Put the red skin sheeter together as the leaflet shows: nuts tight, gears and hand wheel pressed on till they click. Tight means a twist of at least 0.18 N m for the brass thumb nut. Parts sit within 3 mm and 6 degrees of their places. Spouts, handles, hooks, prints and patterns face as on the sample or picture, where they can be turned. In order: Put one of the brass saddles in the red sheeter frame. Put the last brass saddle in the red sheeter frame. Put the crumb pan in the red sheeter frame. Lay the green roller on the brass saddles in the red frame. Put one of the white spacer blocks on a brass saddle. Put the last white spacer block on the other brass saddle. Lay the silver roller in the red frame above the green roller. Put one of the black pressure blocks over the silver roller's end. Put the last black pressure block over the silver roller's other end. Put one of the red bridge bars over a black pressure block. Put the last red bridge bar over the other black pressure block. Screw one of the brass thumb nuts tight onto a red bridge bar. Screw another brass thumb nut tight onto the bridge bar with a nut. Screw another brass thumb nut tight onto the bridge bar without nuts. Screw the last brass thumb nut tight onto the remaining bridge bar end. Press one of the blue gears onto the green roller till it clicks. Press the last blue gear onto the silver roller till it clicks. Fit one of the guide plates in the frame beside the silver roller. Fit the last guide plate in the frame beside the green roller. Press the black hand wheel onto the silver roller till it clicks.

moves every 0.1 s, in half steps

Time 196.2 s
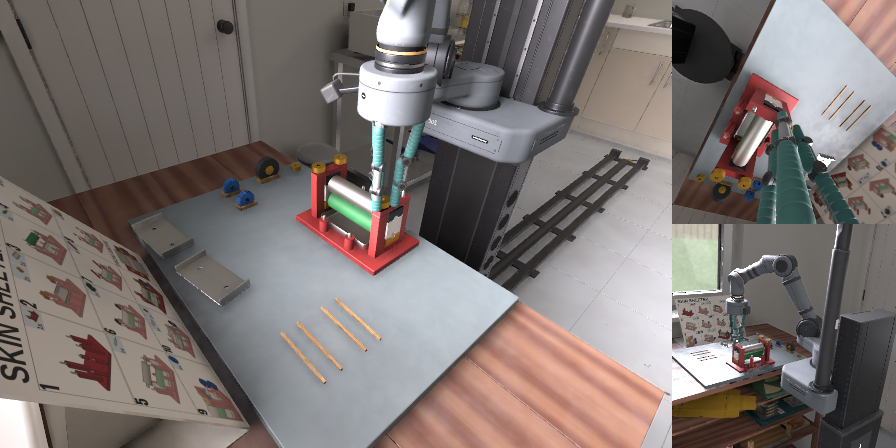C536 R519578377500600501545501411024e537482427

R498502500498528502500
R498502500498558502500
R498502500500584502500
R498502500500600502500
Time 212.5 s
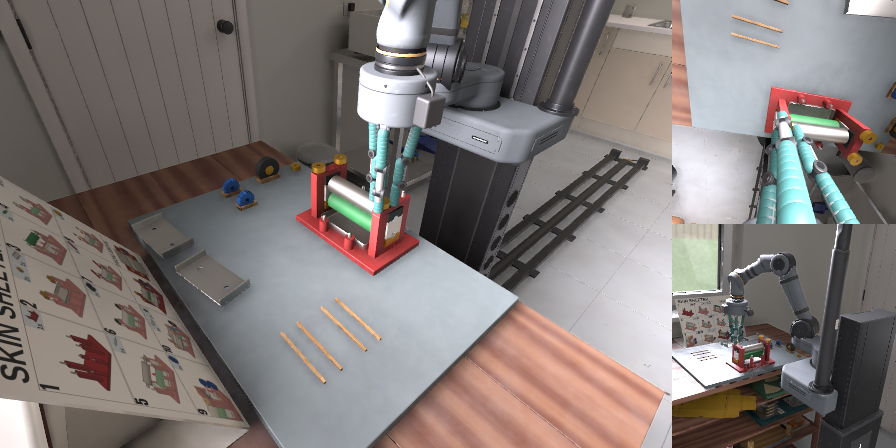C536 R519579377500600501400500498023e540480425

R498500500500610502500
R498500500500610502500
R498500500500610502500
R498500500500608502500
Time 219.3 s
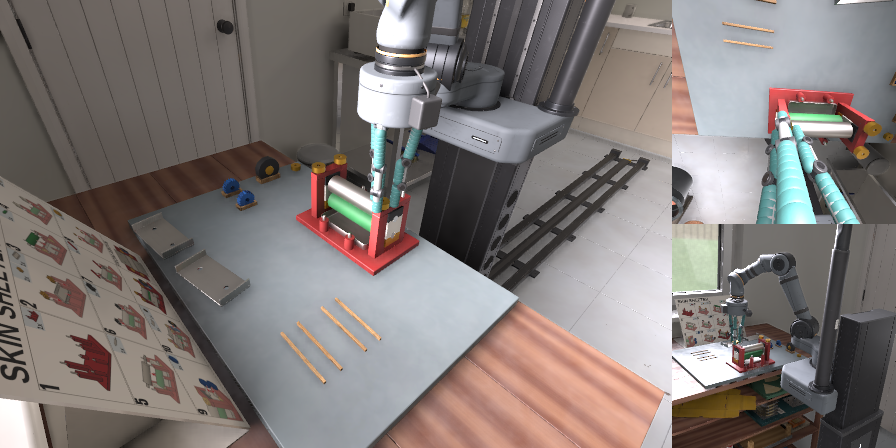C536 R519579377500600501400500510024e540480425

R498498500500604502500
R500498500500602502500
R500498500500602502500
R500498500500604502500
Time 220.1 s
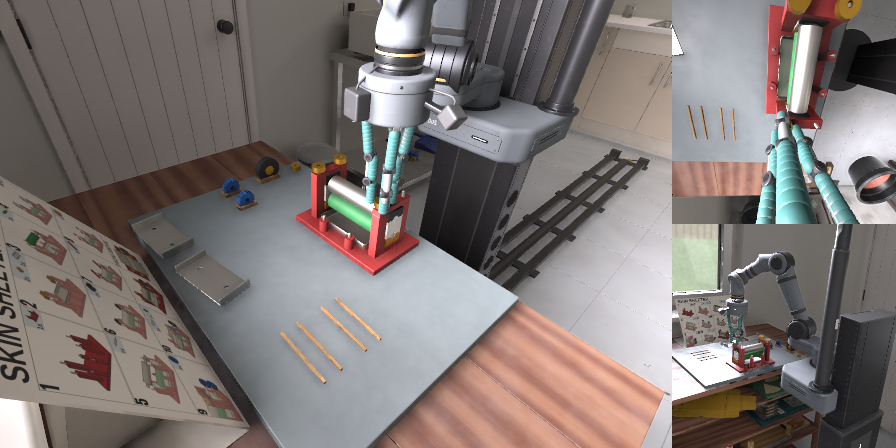C536 R519579377501600501509499600024e543479424

R500498500500602502500
R498498500500602502500
R498498500500604502500
R498498500500604502500
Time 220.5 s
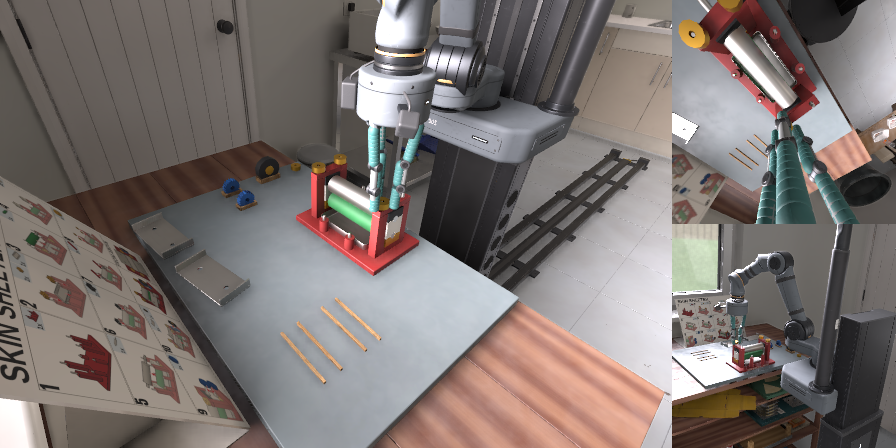C536 R519579377501600500576499564024e545479422

R498498500500604502500
R498498500500602502500
R498498500500588502500
R498498500500570502500
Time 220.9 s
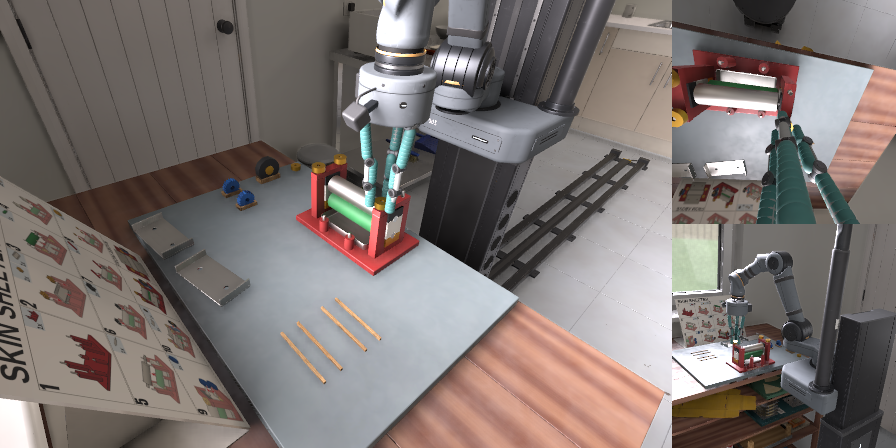C536 R519579377500600500600500500024e548479421

R498498500500542500500
R498498500500520500500
hold
hold
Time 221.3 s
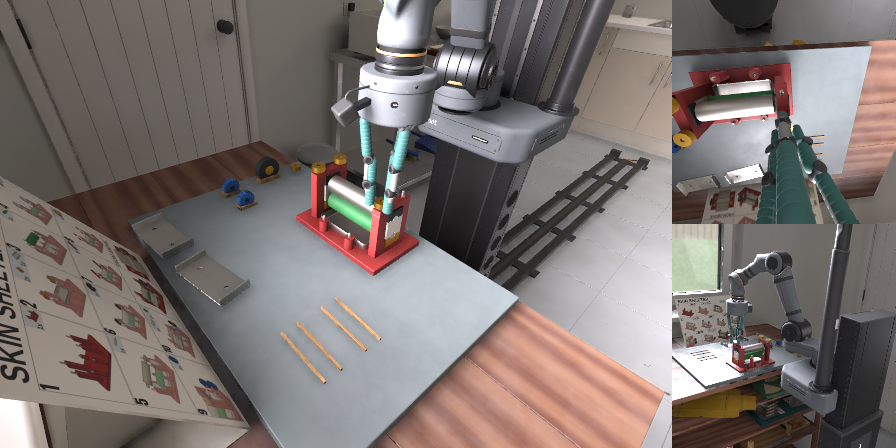C536 R519579377500600500598500483024e548479421

R498498500500504500510
hold
hold
hold
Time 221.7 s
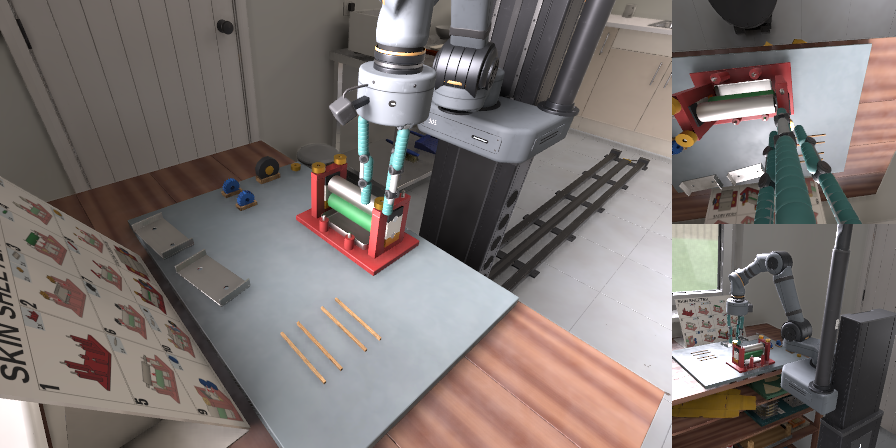C536 R519579377500600500598500481034e548479421

hold
hold
hold
hold
R500492500
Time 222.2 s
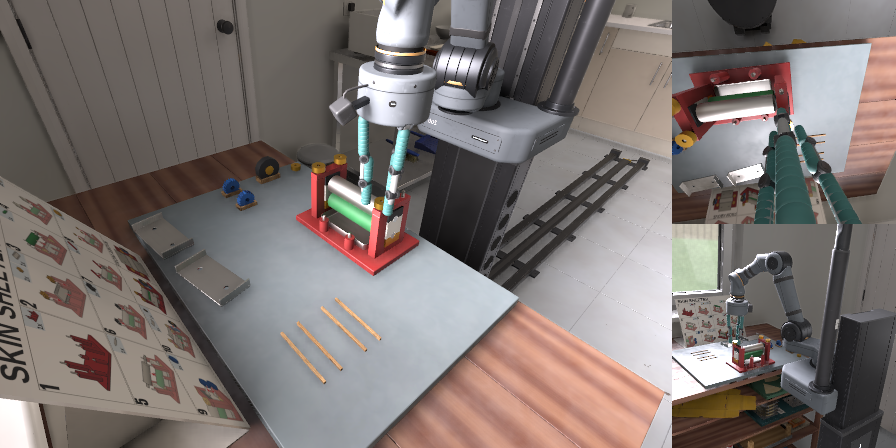C536 R519579377500600500598500481034e548479421

R500484502500500500507
R497476506498498500500
R493474513500492500500
R483482532500480500500
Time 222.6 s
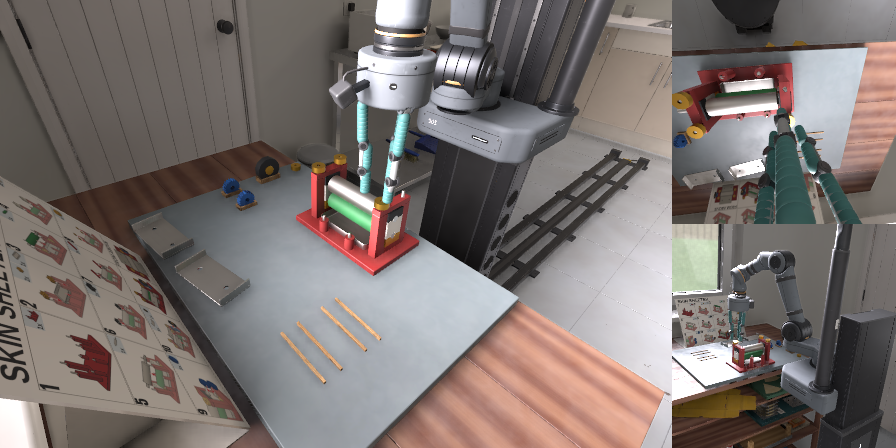C536 R518574379500600500599500486035e549478424

R472494554500468500500
R460500575500458500500
R454500588502450500500
R452500592502446500500
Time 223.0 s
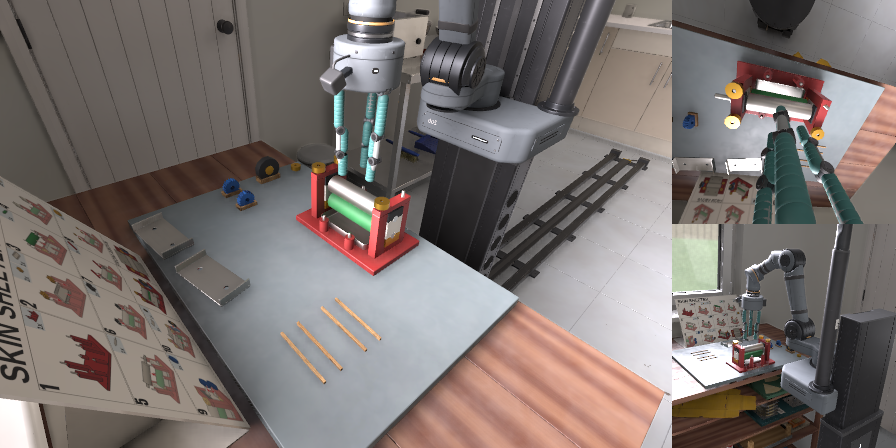C536 R509573396500600500598500519041e546475434

R454500590500446500500
R454500590502446500500
R452500592502446500500
R452502592502444500500
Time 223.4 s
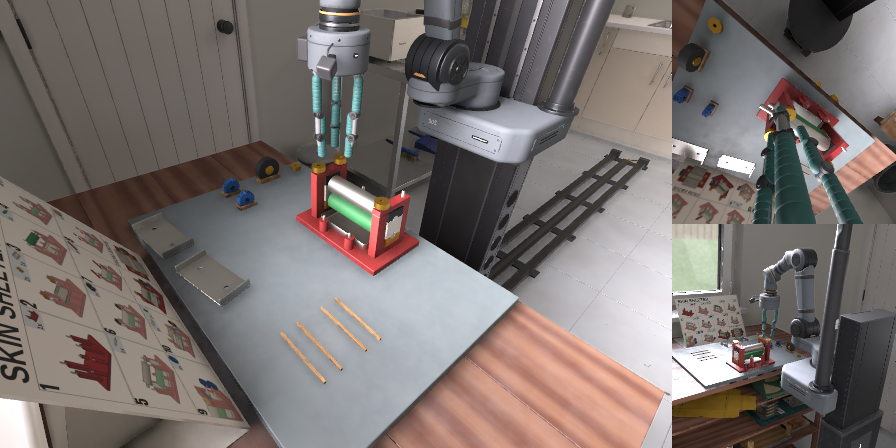C536 R499573415500600499583500556041e542474447

R452508592502446500500
R454522588502446500500
R455538586500448500500
R459552581500452500500
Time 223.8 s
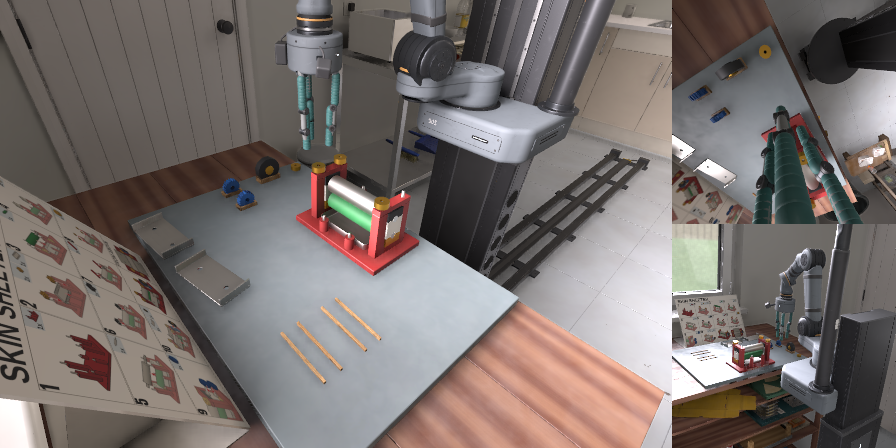C536 R489580435501600499554500584041e535474456

R460558577500454502500
R460560575502454502500
R460562575502456502500
R463562569500458500500
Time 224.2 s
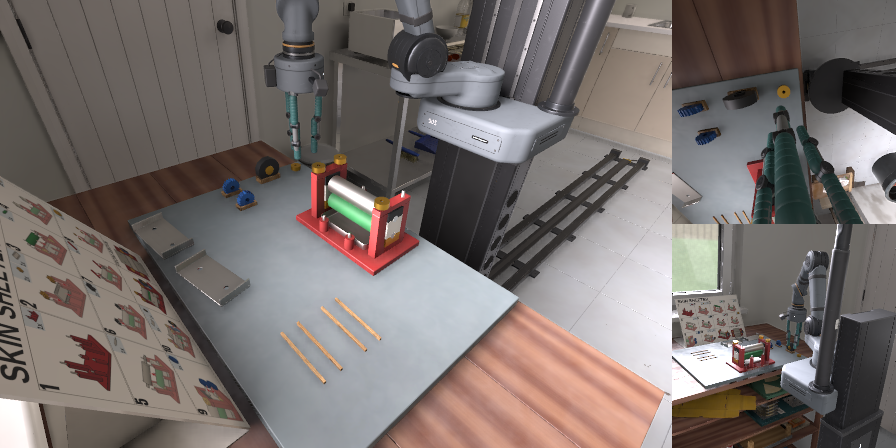C536 R480593451501600500523500597041e521477462

R469556560500464500500
R478538541500476502500
R488520521500488502500
hold
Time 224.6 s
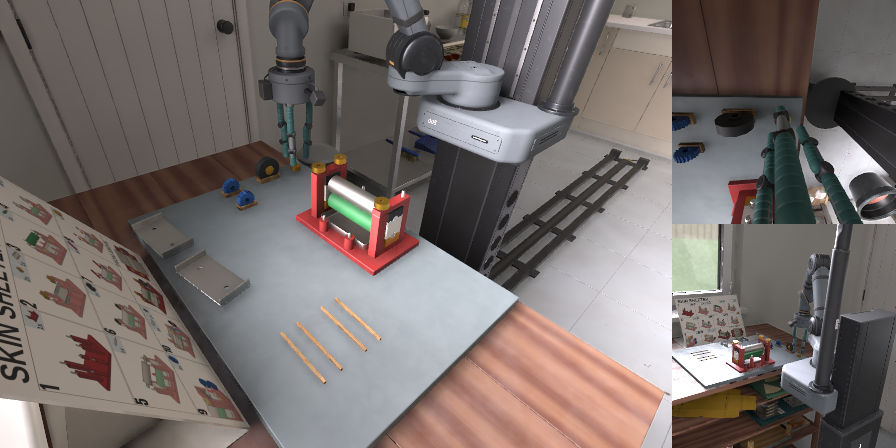C536 R476601459501600500507500600041e512480467

hold
hold
hold
R500504500500496500500
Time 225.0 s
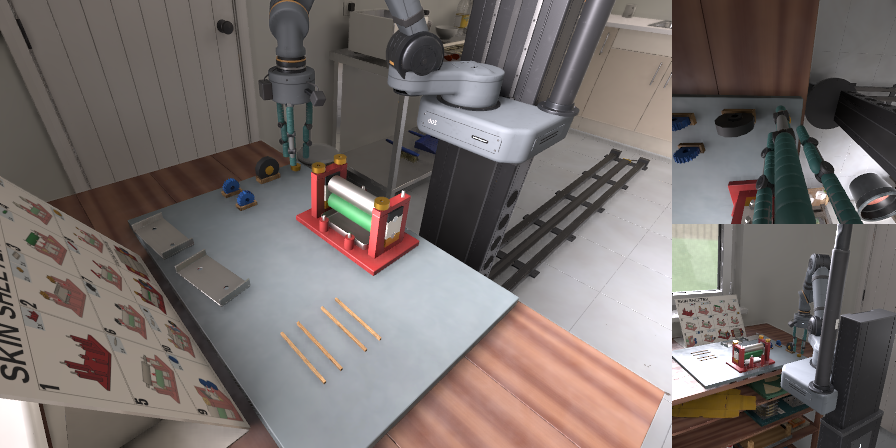C536 R476601458501600500507500600041e512480467

R500512500500494500500
R500522500
R500528500
R500524500
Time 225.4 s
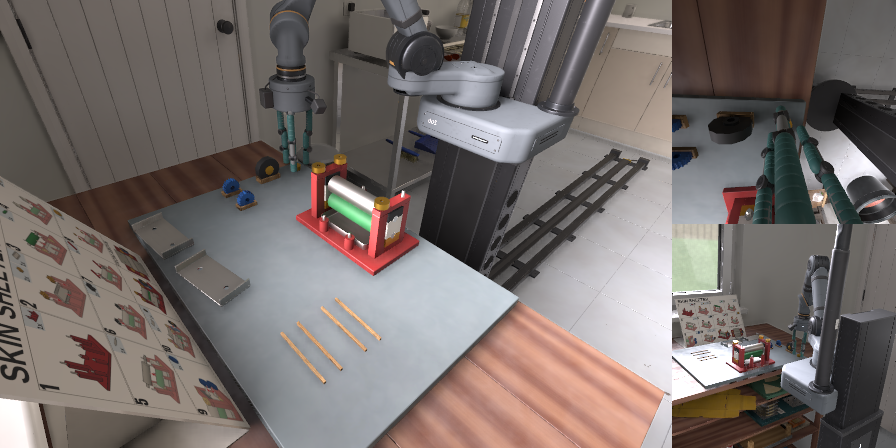C536 R476606459501600500505500600041e509482466

R500516500500500502472
hold
R502502500
R500502500
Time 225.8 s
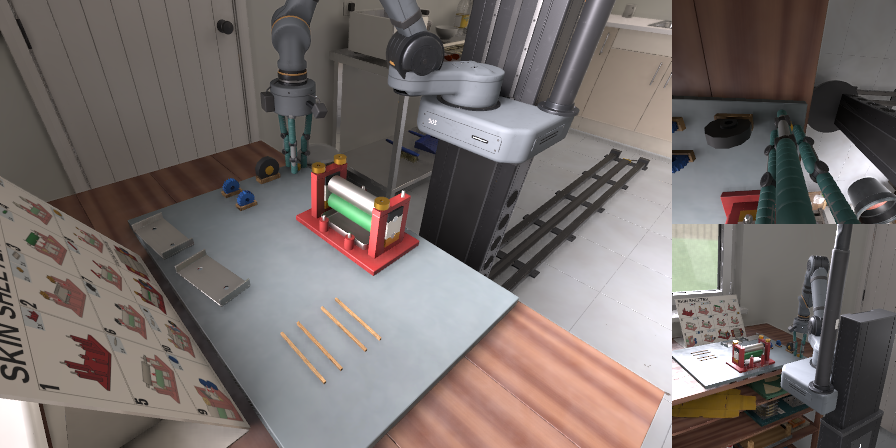C536 R477607458500600500505500600025e507483465

hold
hold
hold
hold
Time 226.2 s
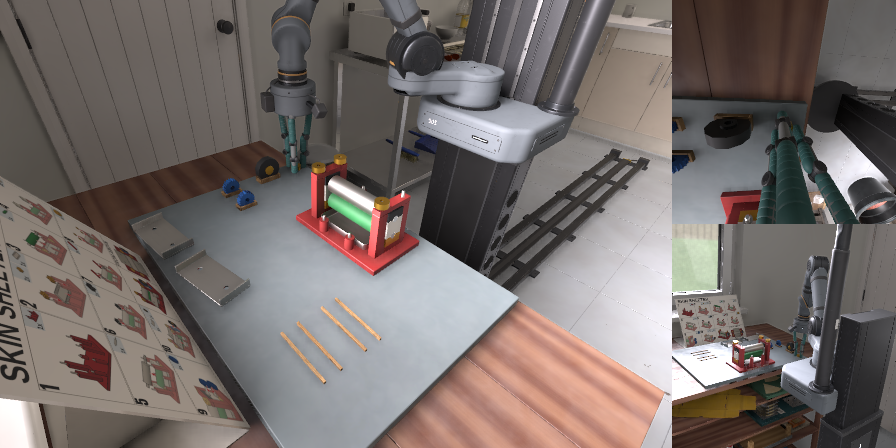C536 R477607459500600500505500600024e507483465

R500492500
R502480498500496500500
R509458491500484500500
R516436480500470500500
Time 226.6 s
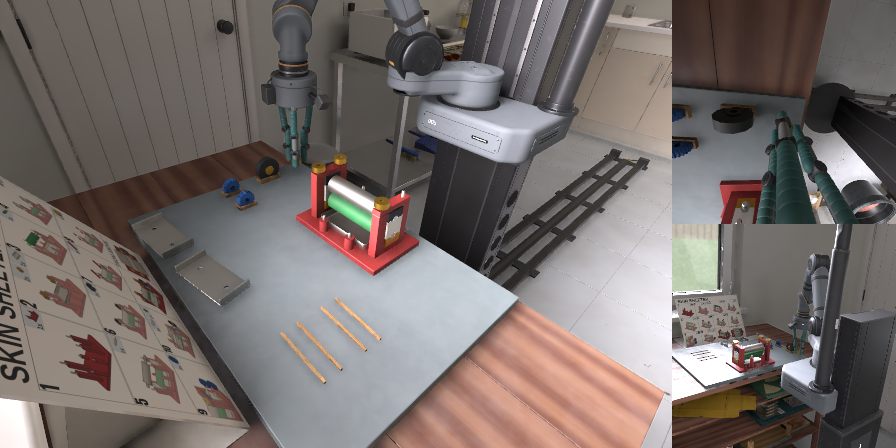C536 R478600457500600500497500600024e512480466

R528424465502448500500
R537422450502428500500e571476504
R542422441502416498500
R545424439500410496500
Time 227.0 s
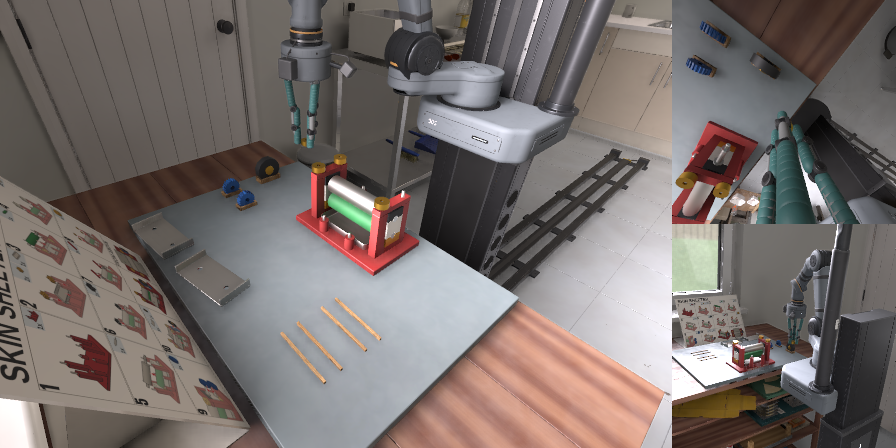C536 R485583446499600501445499584024e527475467

R547432434500406498500
R549442432502402498500
R551464432502400498500
R550484430500400498500
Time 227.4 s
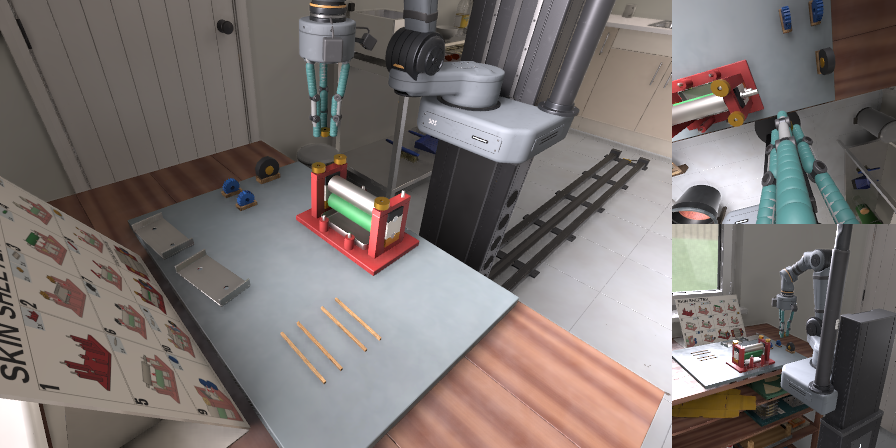C536 R496573432499600501403499525024e536473467

R548496430500400498500
R549500432500400498500
R549500432500402498500
R551500432500402498500
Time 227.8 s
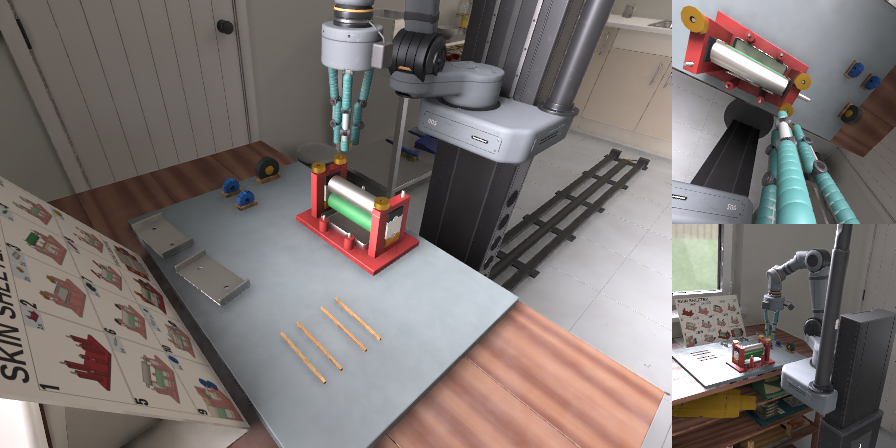C536 R507573417499600501412500452024e538473461

R551500432500400498500
R549500432500400498500
R549500434500400498500
R549500434500402500500
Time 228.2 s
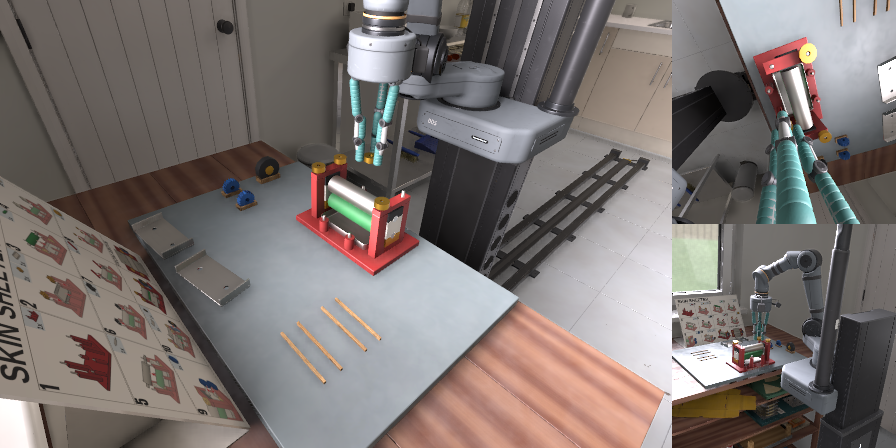C536 R517573403500600502469501405024e538475453

R549500432498402500500
R549502432498402498500
R542506441500412498500
R535508452500430498500
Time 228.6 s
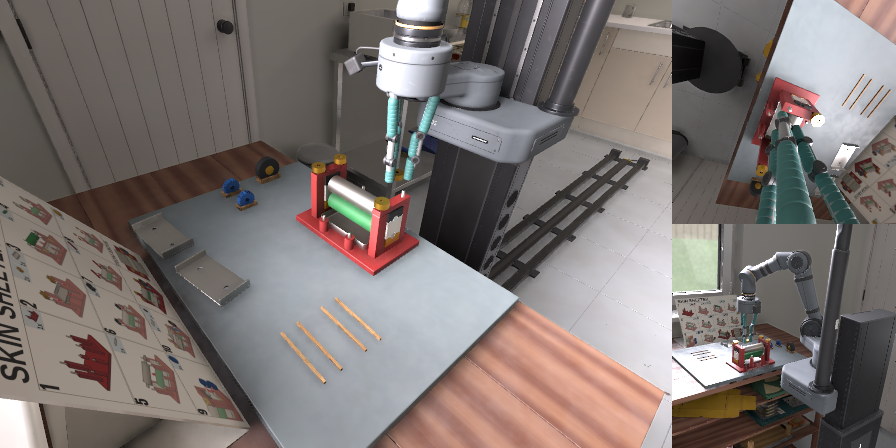C536 R527574389500600502537502407024e540477442

R523506469498454498500
R511502487498476500500
R504500496
hold
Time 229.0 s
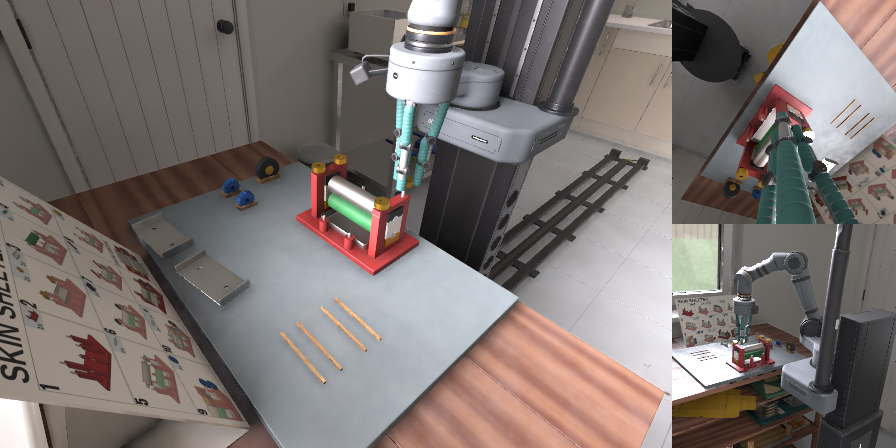C536 R530574386500600501551501414024e541477439

R500500500500500500500
hold
hold
R500504500
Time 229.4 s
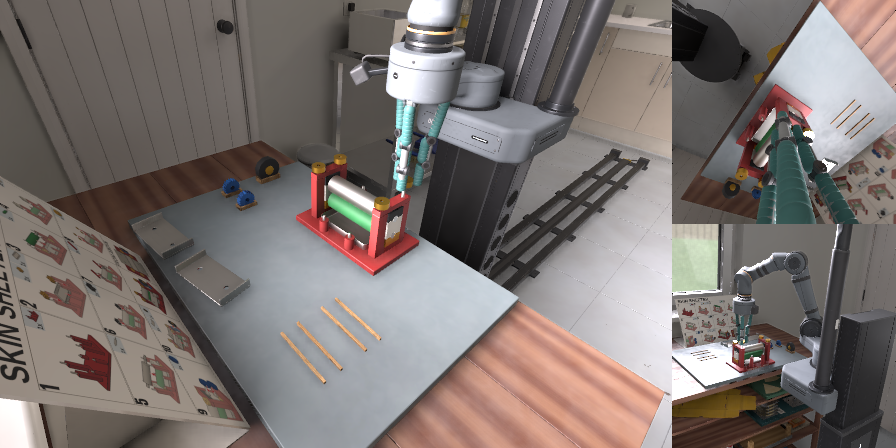C536 R529574386500600501551501414024e541477439

R498510500
R498512500
R498512500
R500510502
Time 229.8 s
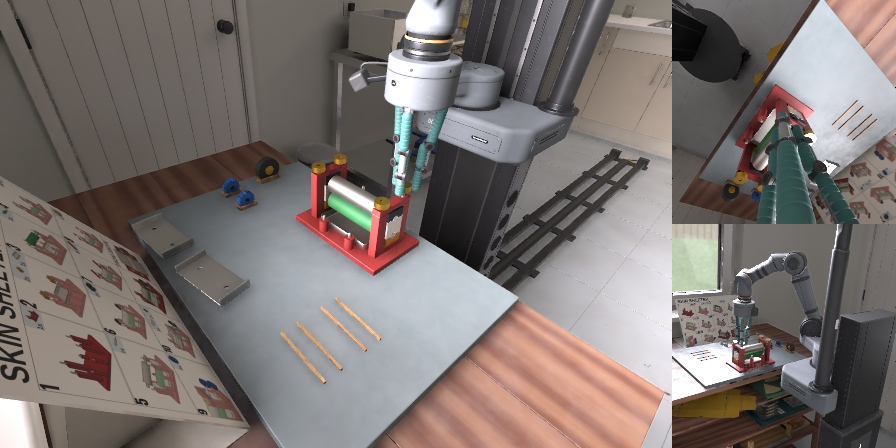C536 R529577386500600501551501414024e541478438

R500508500
R500508500
R500508500
hold
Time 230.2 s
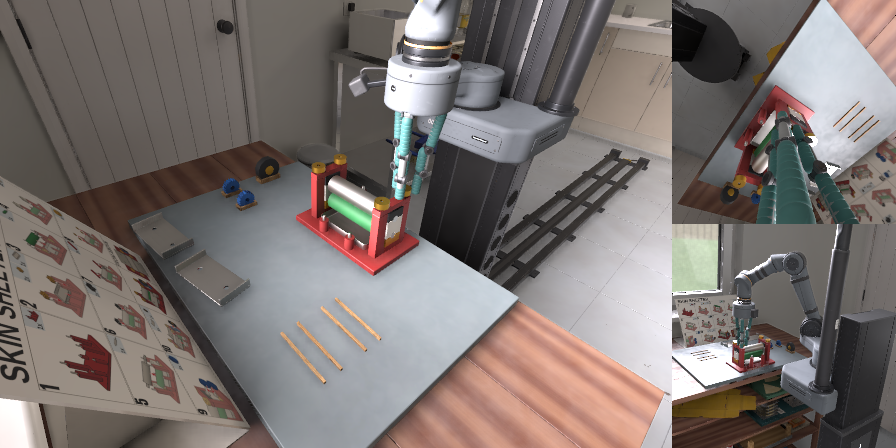C536 R529578386500600501551501414024e541478437

hold
R500502500500528500500
R500502500500558500500
R500502500500584500500
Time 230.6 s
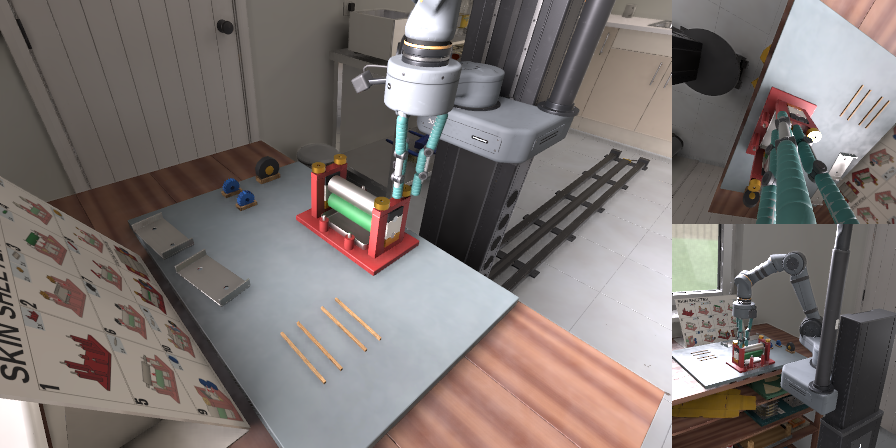C536 R529578386500600501525501403024e541478437

R500502500500600500500
R500502500500608500500
R500502500500610500500
R500502500500610502500
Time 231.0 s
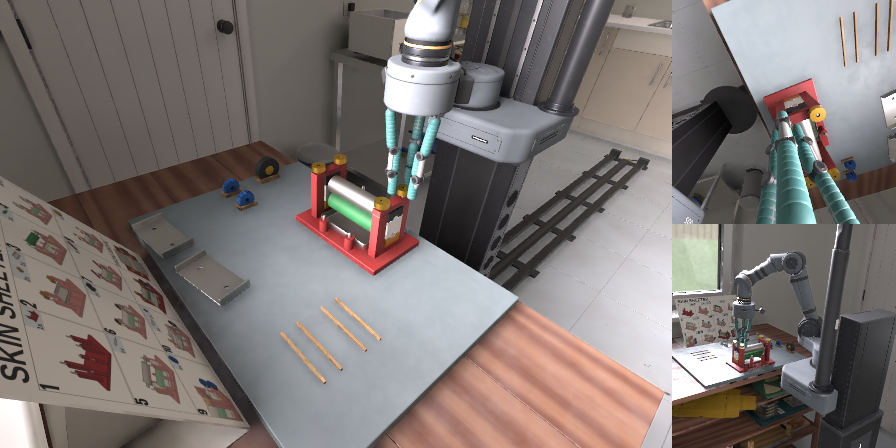C536 R529578386500600501448501415024e542477437

R500502500500612502500
R500502500500612500500
R500502500500610500500
R500502500502610500500
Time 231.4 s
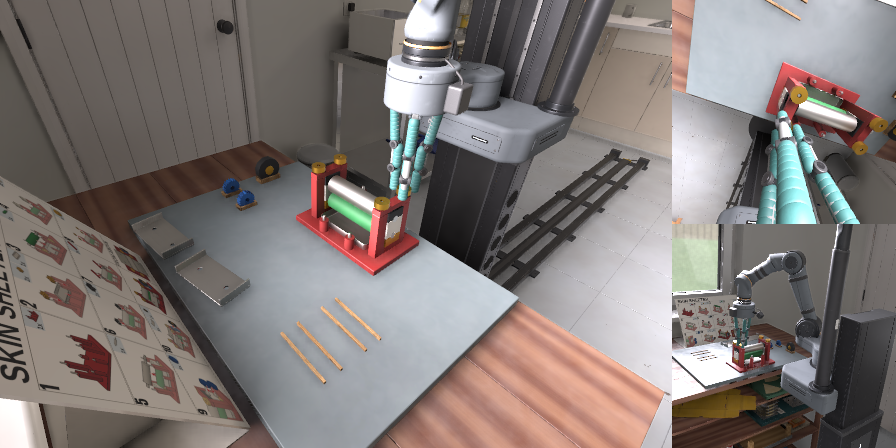C536 R529578386500600501402501481024e543477436

R500502500502610500500
R500502500502610500500
R500502500502608500500
R500502500502608500500
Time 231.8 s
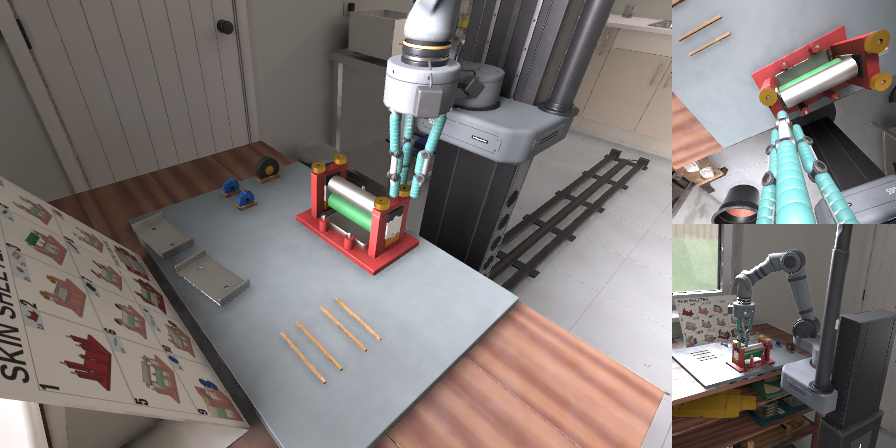C536 R529578386501600501420500559024e544476435

R500502500502610500500
R500502500502610500500e502500496
R500502500502610500500
R500502500502610500500
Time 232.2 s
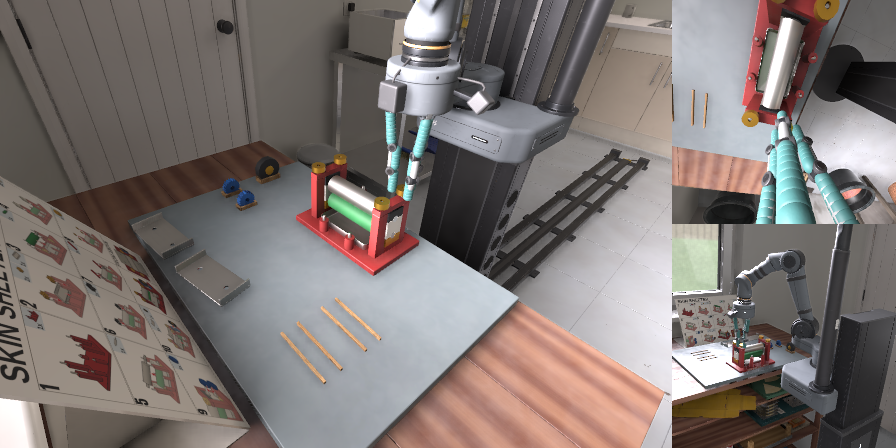C536 R529578386500600500490500599024e546476435

R500502500502610500500
R500502500502608500500
R500502500502608500500
R498502500500610500500
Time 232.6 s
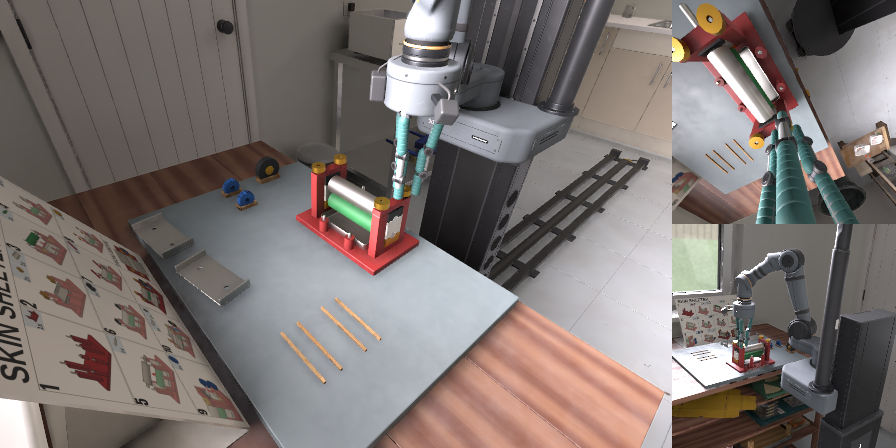C536 R529578386500600500566500575024e548475434

R498502500500610500500
R498502500502610500500
R498502500500610500500
R498502500500610500500
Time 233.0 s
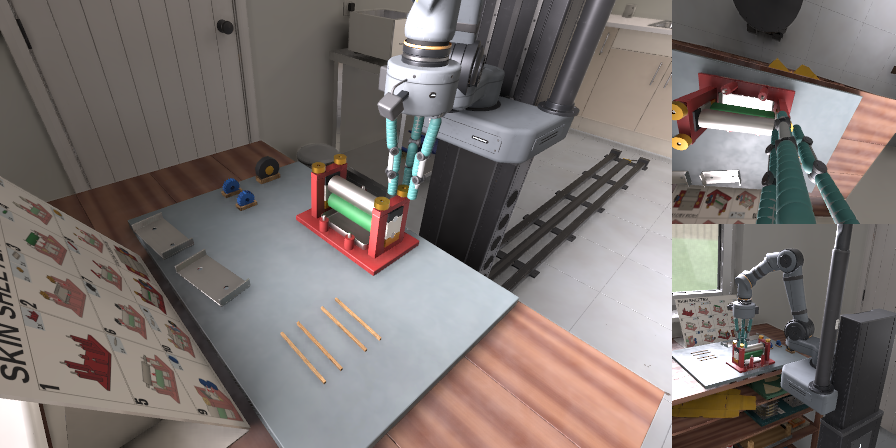C536 R529579386500600500600500502024e551475432

R498502500500606500500
R498502500500590500500
R498502500500570500510
R498502500500544500500
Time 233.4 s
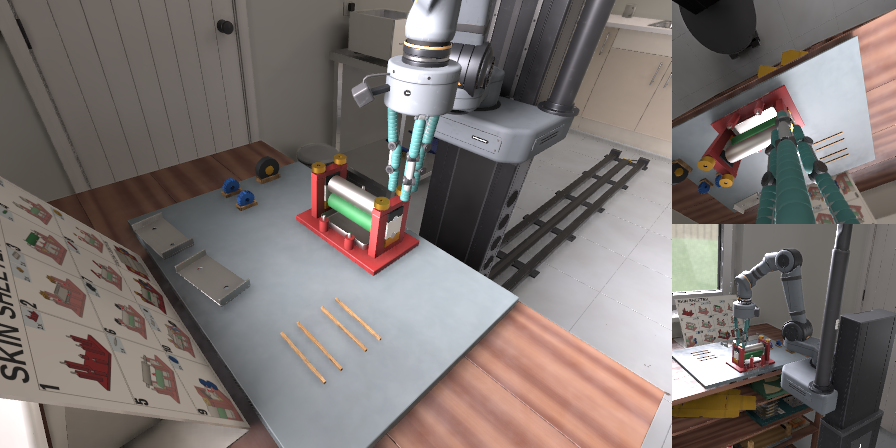C536 R529579386500600500583500444027e554475431

R498500500500522500500
R500500500
hold
hold
hold
